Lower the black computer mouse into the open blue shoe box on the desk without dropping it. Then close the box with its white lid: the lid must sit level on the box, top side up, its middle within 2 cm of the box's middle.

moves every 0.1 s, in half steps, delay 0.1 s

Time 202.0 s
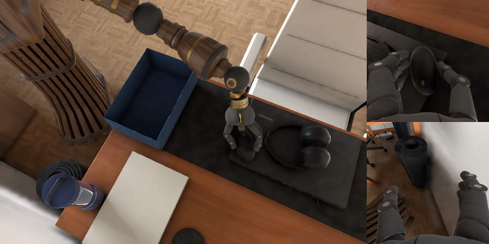C568 R287723327553563443432491427126t500425645i523574647m500574647r477574647e204636406 L542705310513575435403522505057t500528649i523453647m500453647r477456650e467652400

L500464500
L500460500
L500466500
L500474500
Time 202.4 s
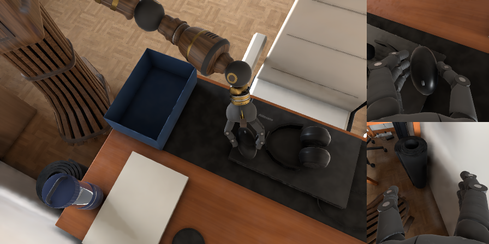C568 R287723327553563443432491427126t500425645i523574647m500574647r477574647e204636406 L542698310513575435403522505057t500528649i523453647m500453647r477455650e469651402

L500484500
L500492500
hold
hold
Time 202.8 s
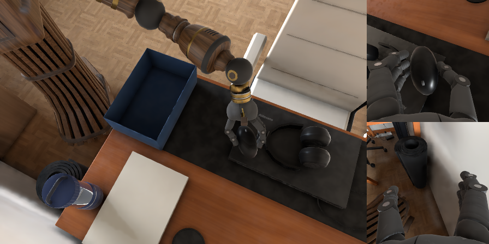C568 R287723327553563443432491427126t500425645i523574647m500574647r477574647e204636406 L542696309513575435403522505057t500528649i523453647m500453647r477456650e469650403

hold
L492484501
L479468501500498500500
L456462503504494501500
L434464506507492501500
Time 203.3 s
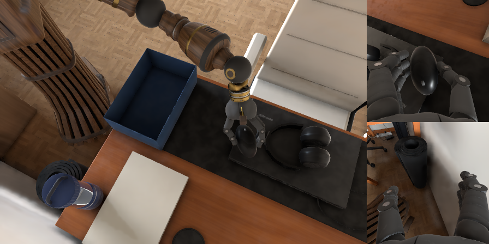C568 R287723327553563443432491427126t500425645i523574647m500574647r477574647e204636406 L540693309514575435402522505057t500528649i523453647m500453647r477456650e470650406

L414468508507490501500
L404472510506490499500
L401472515505490497500
L401472518507490495500
